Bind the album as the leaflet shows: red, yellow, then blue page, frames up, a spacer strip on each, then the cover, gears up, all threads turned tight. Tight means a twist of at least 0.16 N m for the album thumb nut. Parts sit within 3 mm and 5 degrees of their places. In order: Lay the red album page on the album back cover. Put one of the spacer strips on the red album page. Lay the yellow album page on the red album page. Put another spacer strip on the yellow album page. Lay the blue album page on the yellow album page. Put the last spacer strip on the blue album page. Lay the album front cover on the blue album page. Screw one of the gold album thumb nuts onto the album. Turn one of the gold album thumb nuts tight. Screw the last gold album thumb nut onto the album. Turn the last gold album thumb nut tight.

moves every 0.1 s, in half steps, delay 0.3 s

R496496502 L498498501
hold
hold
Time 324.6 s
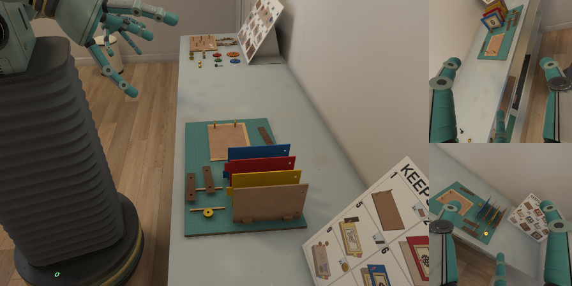C538 R470551385580558515520497402142t500418647i571541647m429541647e373537331 L424597521562556445428512431142t500582647i571459647m429459647e349596602

R498498501
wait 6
B502497498
B505489493
B510478487
B516467481
B521457475
B524449470
B526444467
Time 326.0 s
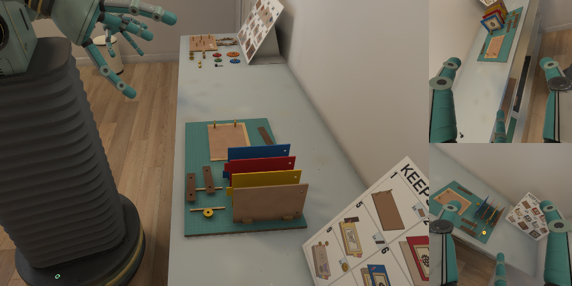C538 R472550378581558513518497402142t500418647i571541647m429541647e375537324 L429597515561555443427512433142t500582647i571459647m429459647e361596595

B527441465
B527440464
B526442465
B525446467
R495496503 B523451471
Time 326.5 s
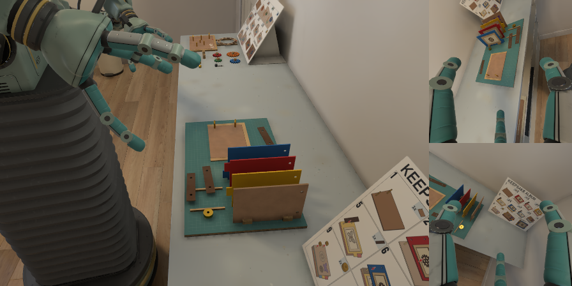C538 R483551338581558503506497400142t500418647i571541647m429541647e379537296 L457597479553556437419512442142t500582647i571459647m429459647e398596567

B519458476
B515468481
B510479487
B505490494
hold
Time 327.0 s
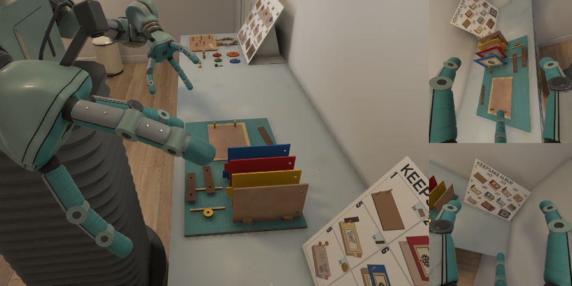C538 R488551301581558495495498400142t500418647i571541647m429541647e379537273 L477597444546556432413512451142t500582647i571459647m429459647e425596541

hold
hold
hold
hold
hold
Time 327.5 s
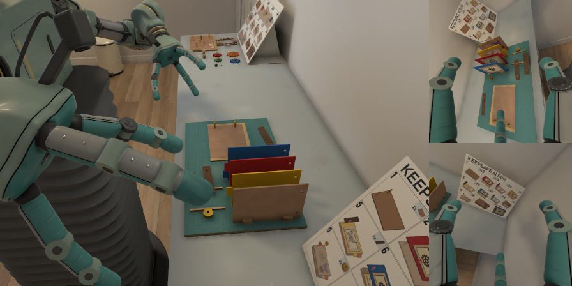C538 R487550297581558493494497400142t500418647i571541647m429541647e379537270 L478597440545556431413512453142t500582647i571459647m429459647e428596538

hold
hold
hold
hold
hold
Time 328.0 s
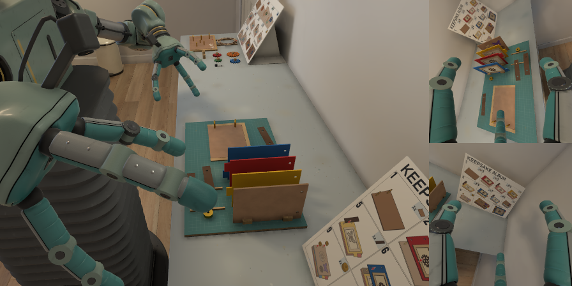C538 R488551296581558493494498400142t500418647i571541647m429541647e379537270 L479597439545556431413512453142t500582647i571459647m429459647e428596537

R504506512506498501500t500502500i498499500m502499500 L496492498494504505500
R511514524511498501500t500511500i491495500m509495500 L491486495487508513500
R522526544520496502500t500512500i490494500m510494500 L485480491478514520500
R530534561527496505500t500510500i491495500m509495500 L480474488471520528500
R540542583532492505500t500507499i491495499m509495499 L476466483461526538500
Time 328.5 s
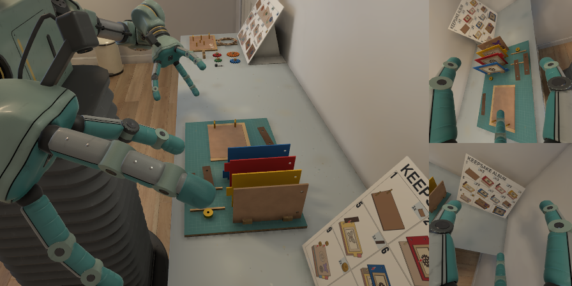C538 R488552297581558495494499400142t500420647i569540647m431540647e381538270 L478596439543555429412510454142t500582647i571459647m429459647e428596537

R546542601535490506500t500506500i491495500m509495500 L475458481453528547500
R549538614532488508500t500505500i490494500m509494500 L476452483449526555500
R547532621530486509500t500506500i490494500m510494500 L477446487449522558500
R542524628524486511500t500507500i490494500m510494500e654588521 L480444490451518564500
R534518631520484512500t500508500i490494500m510494500 L485444494452514565500e504554453
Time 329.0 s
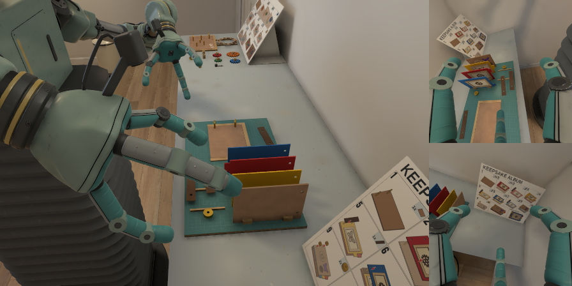C538 R496560314579561512499521402109t500435647i553531647m447531647e399548268 L473589435516541410408474471142t500582647i571459647m429459647e427601535

R526510637513484510500t500508500i490494500m510494500 L490446497455510569500
R520506639509484511500t500508500i490494500m510494500 L497448500459506571500
R513500640503486510500t500508500i489494500m511494500 L503448500463502572500
R506496640497486510500t500509500i489494500m511494500 L507450502466498573500
R499496641492488509500t500512500i489494500m511494500 L514454505468494576500
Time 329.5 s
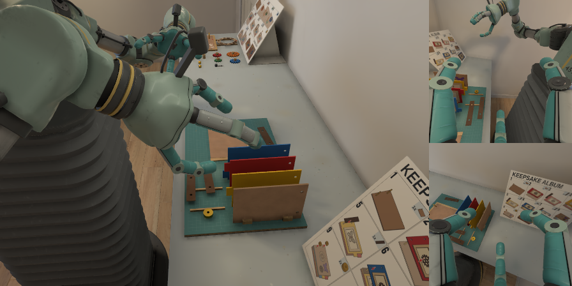C538 R505566344570564531507537408079t500447647i538522647m461522647e433564277 L470576432493507400432426500142t500582647i571459647m429459647e428612526

R493494640487490505500t500512500i489494500m511494500 L518458506471492576500
R485492639476496501500t500512500i495497500m505497500 L521462507474488577500
R480492633466500496500t500512500i495497500m505497500 L523466507476486577500
R478488608460506491500t500513500m504498500e583380628 L526470507480482579500
R482486578458510485500t500502499i495497498m505497498e550366613 L529478508484482576500
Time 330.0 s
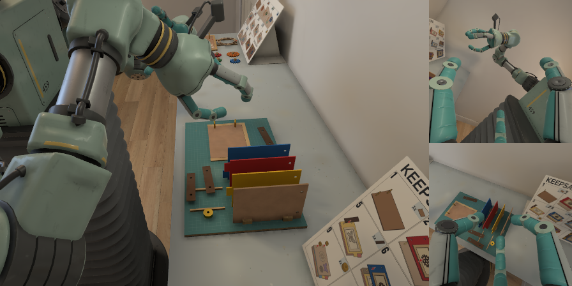C538 R506566375562570534513534407044t500463647i523513647m477513647e462558299 L474565433501478402484404521142t500582647i571459647m429459647e424619522

R489486541468512485500t500508497i487492494m513492494e522388580 L525484506489482567500e492440565
R494490518479510489500t500503499i497498499m503498499e505424549 L521488504492484557500e497422571
R497492505487506493500t500509498i493496497m507496497e499452528 L518490504494484551500e502404574
R498494501493504495500t500497502i506504503m494504503e498470517 L520494502495484545500e507404563
Rt500498502 L517496505497486538500e507424545
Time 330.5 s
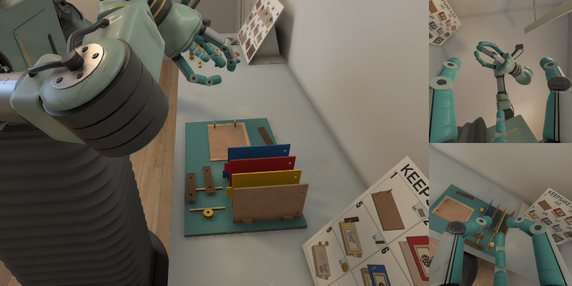C538 R503564394570571510509505401020t500476645i513507644m487507644e473533321 L481560435528474408534413535142t500582647i571459647m429459647e421609532

R497498500499500498500t500498502 L515498506497490535500e508464517
Rt500501500 L517498505499490534500
L521500507499488534500
R498498497 L534504511500482546500
L549506517501474563500
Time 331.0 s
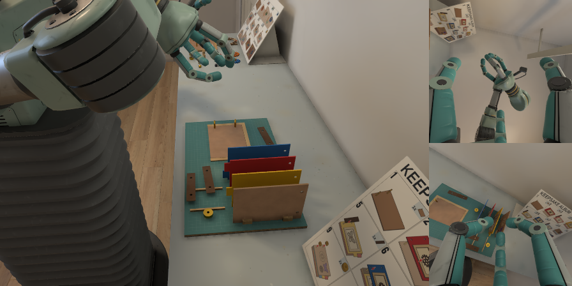C538 R503564395572569505507500400026t500477647i518510646m482510646e473528324 L486560436545483412556428542142t500582647i571459647m429459647e422596541

L552506520504470573500
L543506522506466576500
L523506520511466575500e568416500
L506508518514466576500e568396503
L485510517517468573500e562388502
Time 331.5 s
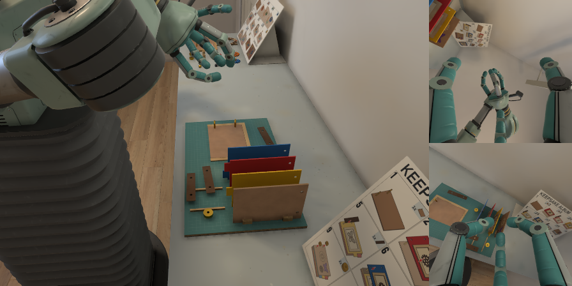C538 R503564395572569505507500400026t500478646i518511646m482511646e473528324 L496562440561507421573456553142t500582647i571459647m429459647e431597535

L468514515517470570500e556396494
L459518512518474562500
L456520509518478555500
L466516509513482543500
L478510507511488530500
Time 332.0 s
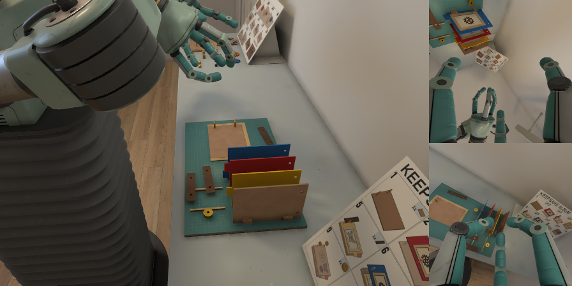C538 R503564395572569505507500400026t500478646i518511646m482511646e473528324 L495566445563550440572492569142t500582647i571459647m429459647e444574535

L490504503505494516500
L496500501
L497498500
hold
hold
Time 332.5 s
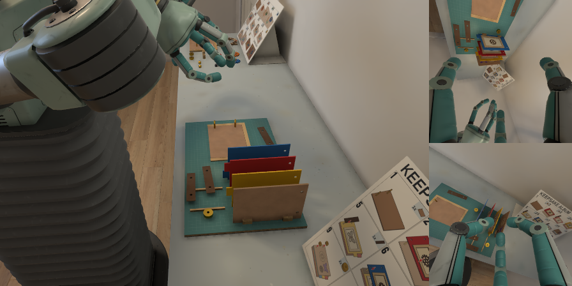C538 R503564395572569505507500400026t500478646i518511646m482511646e473528324 L489570447553570451564505576142t500582647i571459647m429459647e448567533

hold
hold
R496496498 L496496498
hold
hold
R496496498 L498496497
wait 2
R497498500
R497504500 L497504500
R497514500e503524500 L497514500e502518499
R497530500e502538499 L497528500e502534499
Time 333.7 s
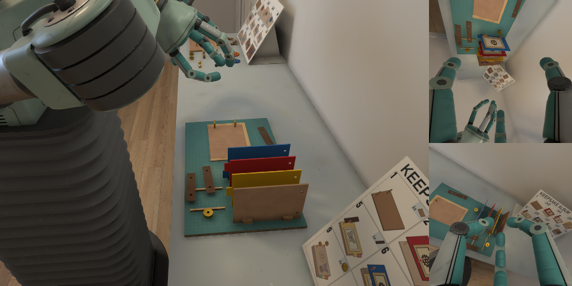C538 R502564395572569505507500400026t500478646i518511646m482511646e473528323 L489570447552570451564505576142t500582647i571459647m429459647e448566533

R497544500e502554499 L496544498e503548498
R499554498e502558499 L498554497e502556499
R499560498e503562500 L499560498e499562498
R497556500e502560499 L497556500e499560498
R496552498e502558499 L497552500e500556500
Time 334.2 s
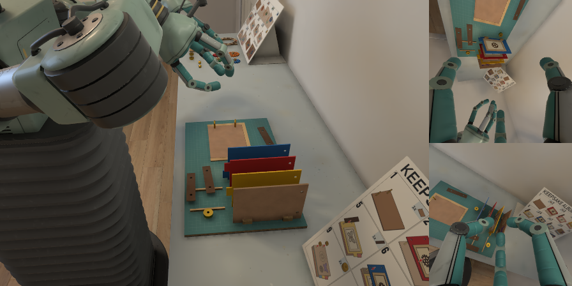C538 R502571395572569505507500400026t500478646i518511647m482511646e473536324 L489578447552570451564505576142t500582647i571459647m429459647e448574533

R496548498e502556499 L497548500e502552499
R496548498e502554499 L497548500e502552499
R497546500e502554499 L499546498e502550499
R499550498e502556499 L499548498e502552499
R499546498e502554499 L499546498e502550499
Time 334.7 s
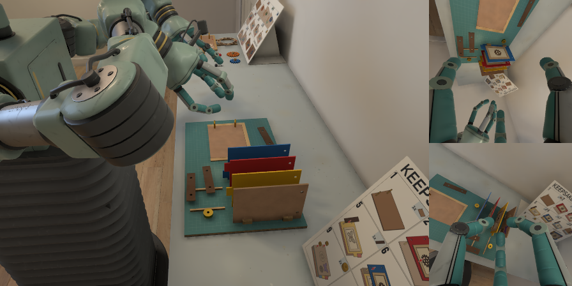C538 R502584395572569505507500400027t500478646i518511647m482511646e473548323 L489591447552570451564505576142t500582647i571459647m429459647e448587533

R499546498e502552499 L497546500e502550499
R497544500e500550500 L496544498e502550499
R497548500e500554500 L496546498e502552499
R497544500e500554500 L497544500e503550498
R497536500e500548500 L499536498e505544496
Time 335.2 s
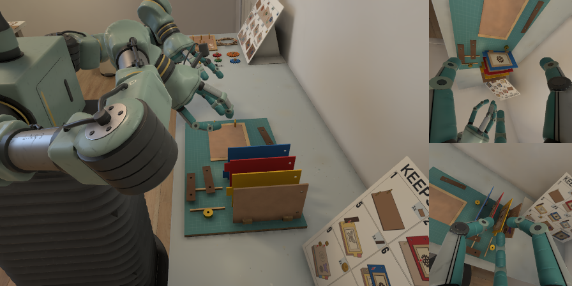C538 R502595395572569505507500400027t500478646i518511647m482511646e473559323 L489602447552570451564505576142t500582647i571459647m429459647e448598533

R497522500e500534500 L499522498e505530496
hold
hold
hold
R499498498
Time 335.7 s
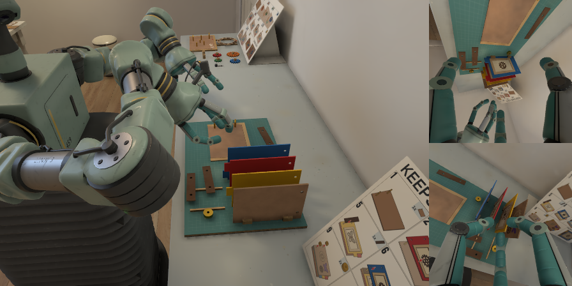C538 R502603395572569505507500400027t500478646i518511647m482511646e473568324 L489609447552570451564505576142t500582647i571459647m429459647e448606533

hold
hold
E505501
E525503
E557506
E592510
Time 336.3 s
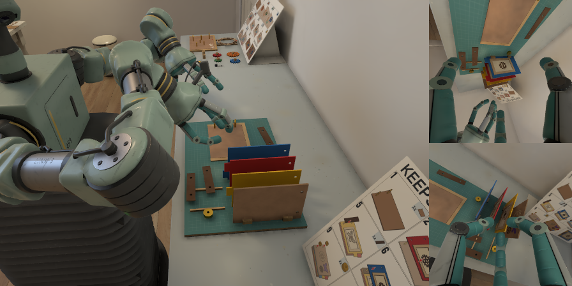C538 R502603395572569505507500400027t500478646i518511647m482511646e473567323 L489609447552570451564505576142t500582647i571459647m429459647e448606533

E617513
E628514
E621514
E598511
E562507
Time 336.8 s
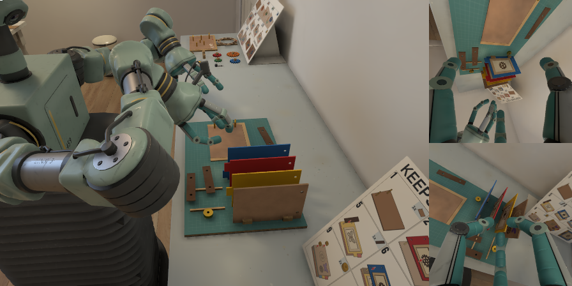C538 R502603395572569505507500400027t500478646i518511647m482511646e473567323 L489609447552570451564505576142t500582647i571459647m429459647e448606533

hold
hold
hold
hold
hold
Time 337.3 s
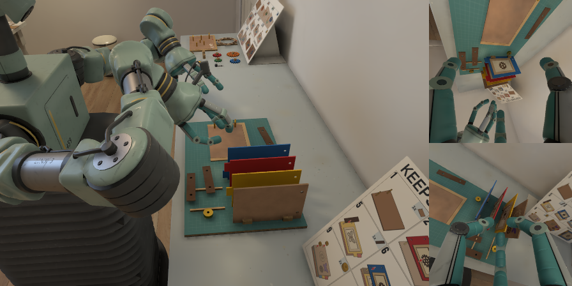C538 R502603395572569505507500400027t500478646i518511647m482511646e473567323 L489609447552570451564505576142t500582647i571459647m429459647e448606533

hold
R498512500e500502498 L498502500
R498528500500500502500e500502498 L500504500502498500500
R498550498e501506496
R500564498502500502500e502512500
R500574498502500502500e505516497
R500572500e508518503
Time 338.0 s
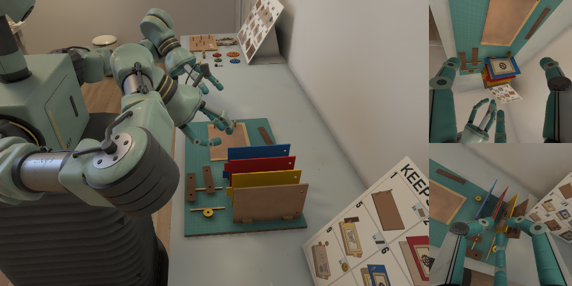C538 R503606395572570505507500400027t500478646i518511647m482511646e473567323 L489610447553570452564505577142t500582647i571459647m429459647e448606533

R498560500500500502500e507516505
R498542500e506510503
R498522500
hold
hold
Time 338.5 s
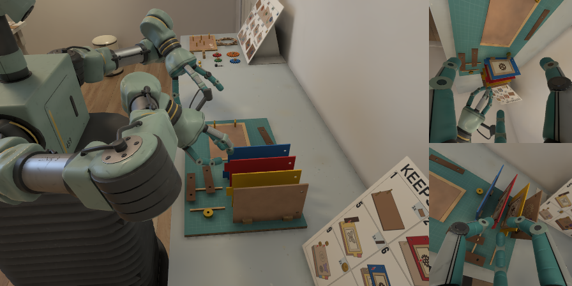C538 R503622395571571505507500400027t500478646i518511647m482511646e474570324 L489610447553570452564505577142t500582647i571459647m429459647e448606533

hold
hold
hold
R498498498
hold
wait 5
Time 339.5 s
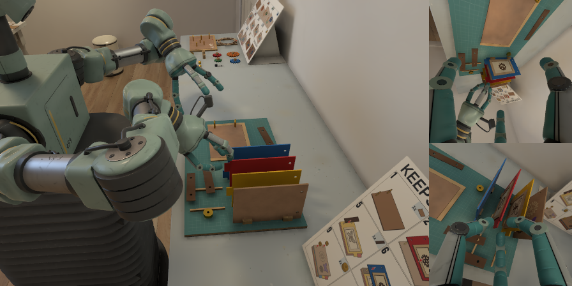C538 R503624395570571505507500400027t500478646i518511647m482511647e474570324 L489610447553570452564505577142t500582647i571459647m429459647e448606533

Re498490500
Re489462504
Re482440509
Re478430515
Re475426518
Re472426524
Re469426530
Re471432532
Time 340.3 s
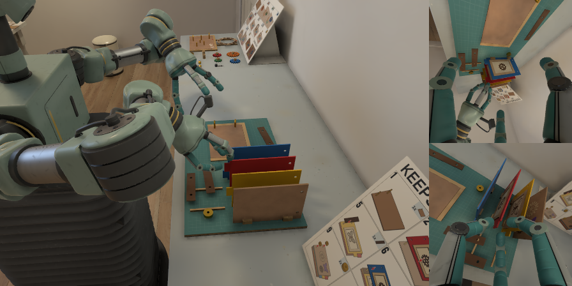C538 R503624395571571505507500400027t500478646i518511647m482511647e470557327 L489610447553570452564505577142t500582647i571459647m429459647e448606533

hold
Re490480511
hold
hold
hold
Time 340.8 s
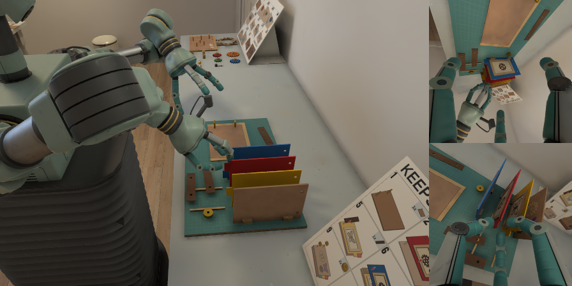C538 R503624395571571505507500400027t500478646i518511647m482511647e465545333 L489610447553570452564505577142t500582647i571459647m429459647e448606533

R506504499
R516514500500500498500
R526526500
R532530501501498496500
R528528502
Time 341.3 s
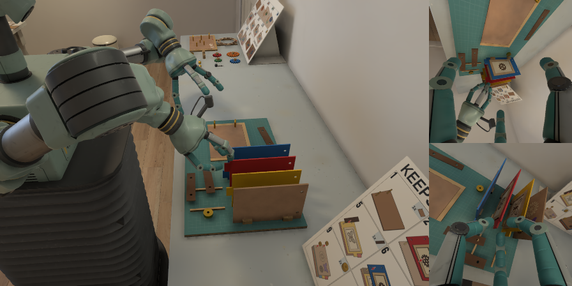C538 R504625395571571505507500400027t500478646i518511647m482511647e465545333 L489610447553570452564505577142t500582647i571459647m429459647e448606533

R522522501
R510510500500500500500
R504502499
hold
hold
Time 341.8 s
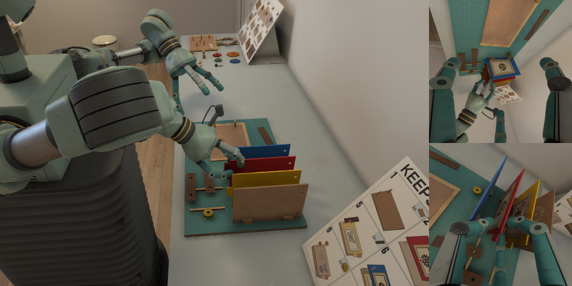C538 R510631395572570505507500400027t500478646i518511647m482511647e469551334 L489610447553570452564505577142t500582647i571459647m429459647e448606533

hold
Rt500504500i496497500m504498500
hold
Rt500504500i496497500m504497500
Rt500504500i495498500m504497500
Rt500504500i496498500m504497500
Rt500504500i495497500m505498500
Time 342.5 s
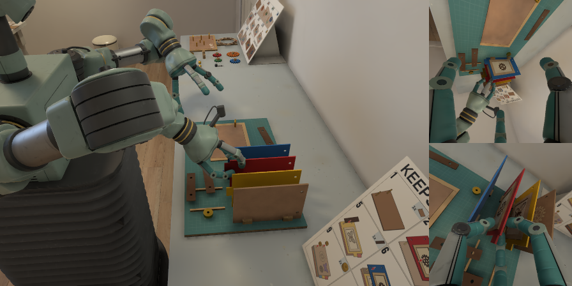C538 R511631395571570505507500400020t500482646i515509647m485509647e469551334 L489610447553570452564505577142t500582647i571459647m429459647e448606533

Rt500504500i495497500m505498500
Ri495497500m505497500
Rt500499500i500500499m505497500
Rm505496499
Rt500507497i493495496m506495496
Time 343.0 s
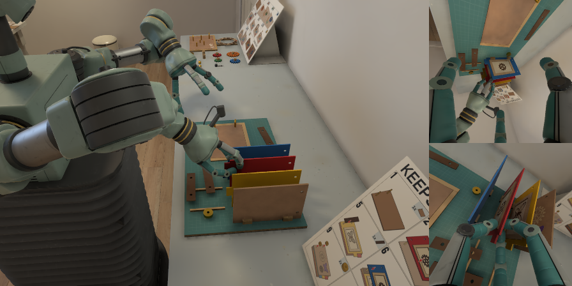C538 R511631395571570505507500400008t500486647i510506647m490506647e469551334 L489610447553570452564505577142t500582647i571459647m429459647e448606533

Rt500516493i482489489m516490488
Rt500523487i474485481m524485479
Rt500523486i474484479m526484477
Rt500522487m525485479
hold
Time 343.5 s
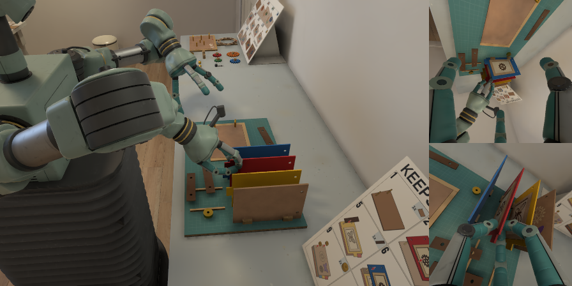C538 R511631395571570505507500400001t500488646i506504645m495504646e469551334 L489610447553570452564505577142t500582647i571459647m429459647e448606533

hold
R496486499
R496474499
R498460500
R498450498
R498430498
R498410500e460450484
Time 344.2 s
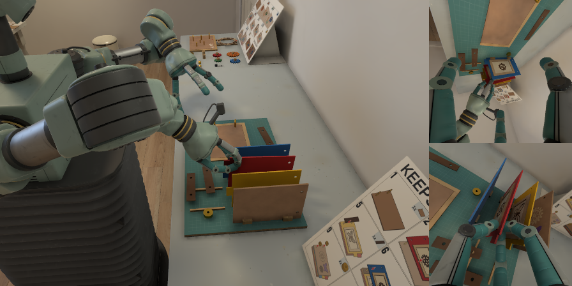C538 R510628395571570505507500400001t500488646i505504645m495504646e468549333 L489610447553570452564505577142t500582647i571459647m429459647e448606533

R496390501502498500500t500522487e449444478
R493376505504496501500
R484372512511488506500
R477374519521480509500
R467384529532468515500
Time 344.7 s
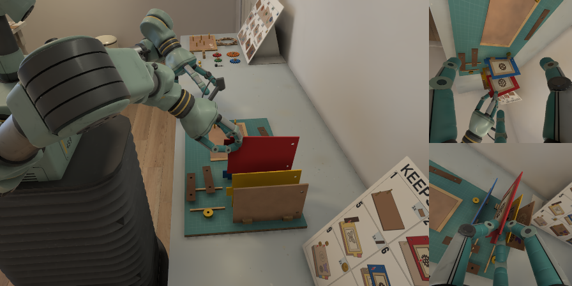C538 R510607396571570506508501400001t500488646i505504645m495504646e458538328 L489610447553570452564505577142t500582647i571459647m429459647e448606533

R460400536540460518500
R455432544545454521500
R452470547547452523500
R452518549549450524500
R454554550549450524500 L498498500
